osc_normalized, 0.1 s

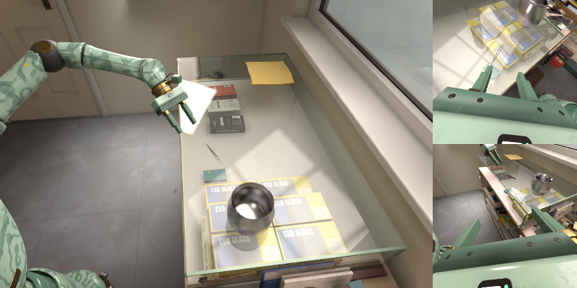R 420 -142 1078, 44 80 -41, 90 -35 28, 110. L 637 379 1009, 48 -58 -65, -77 -64 0, 53. Camera 653 -276 1606, 9 68 -73, 99 -12 1

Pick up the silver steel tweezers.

[0.000, 0.001, 0.000, 0.000, 0.000, 0.001, -1.00, 0.107, -0.018, -0.060, 0.018, 0.030, -0.022, 0.04]
